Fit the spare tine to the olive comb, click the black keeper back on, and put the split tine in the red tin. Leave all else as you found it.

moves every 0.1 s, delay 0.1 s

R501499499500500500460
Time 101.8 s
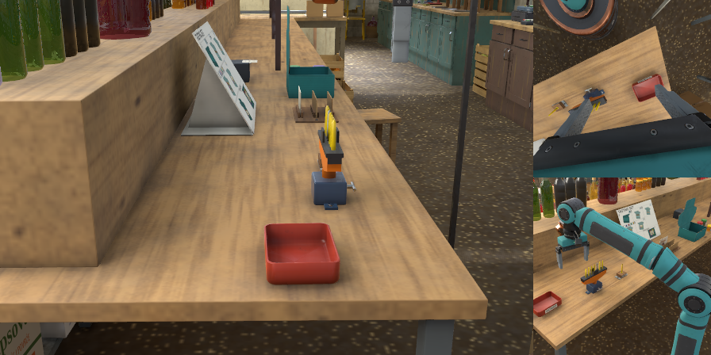C518 R542529473500600500480500402110

R505499501500504500460
R511500505500510500460
R517501509500515500460
R520502513500519500475
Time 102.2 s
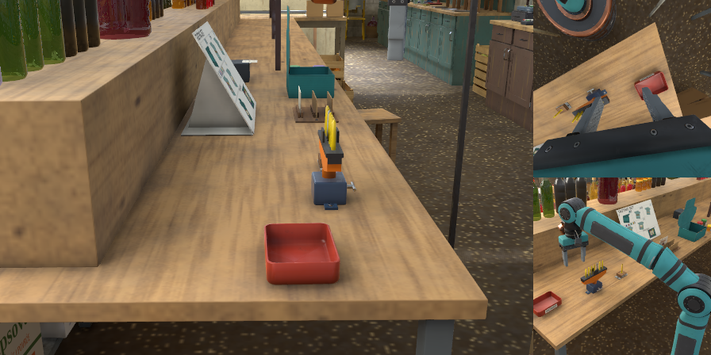C518 R541530476500600500472500404058

R521502515500520500500
R521501516500520500500
R519501517500520500500
R518501518501520500500
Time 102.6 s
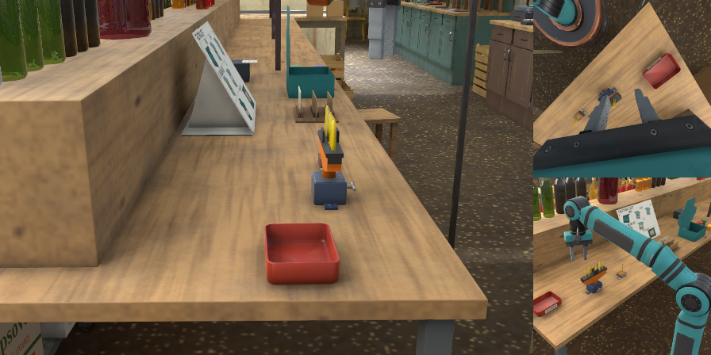C518 R537531485500600499448500415044

R516502519501520500500
R515501520501520500500
R513501522500520500500
R512502523500520499500
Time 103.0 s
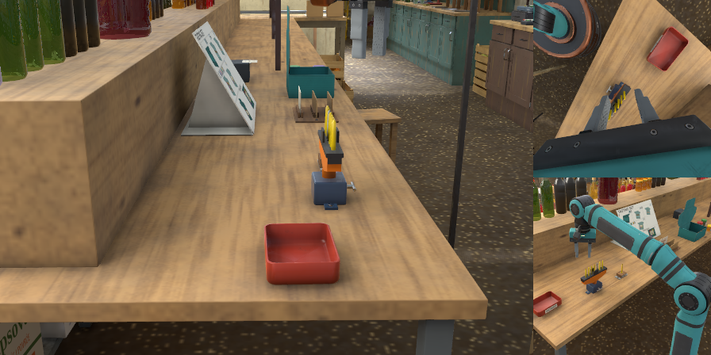C518 R534532494500600499427499432044

R511503523500520499500
R509503524500520500500
R507502524500520500500
R505503525501520500500
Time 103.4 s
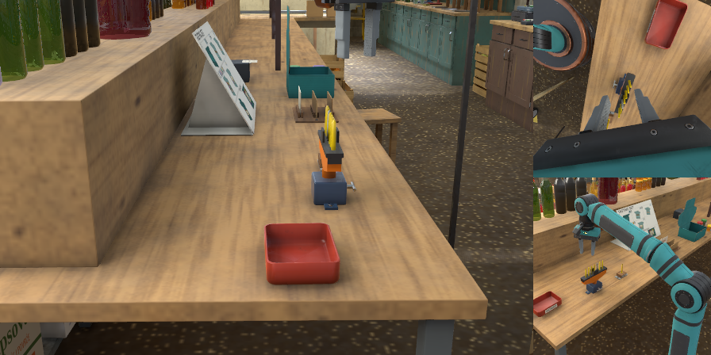C518 R531533504500600499411500454044

R503504525501520500500
R502505525501520500500
R501507525500520500500
R499509525500520500500
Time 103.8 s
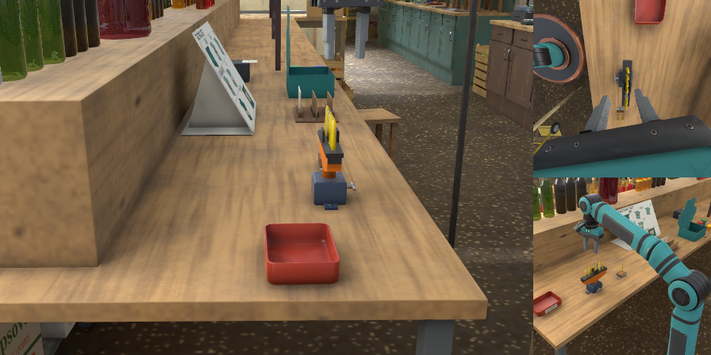C518 R527535513500600500402500480044

R497517521500517500500
R497526515500512500500
R499527508501507500500
R500519503501503500500
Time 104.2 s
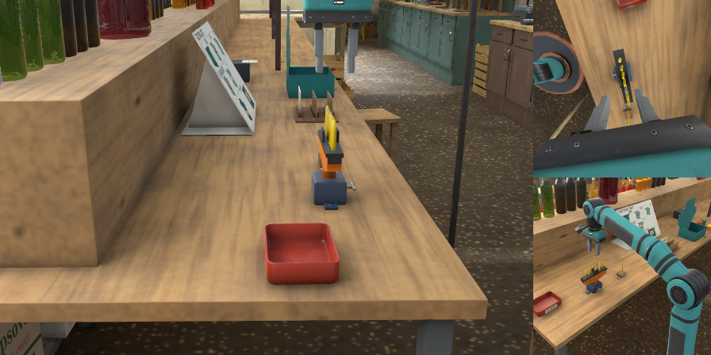C518 R525543520500600499400500500044

R501510500
hold
R501500500
hold
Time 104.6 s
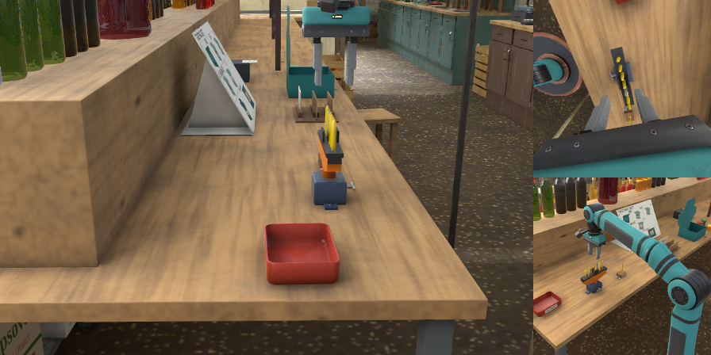C518 R525547520500600500400500502044

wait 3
R502498500
hold
R502498500
hold
hold
R500518502
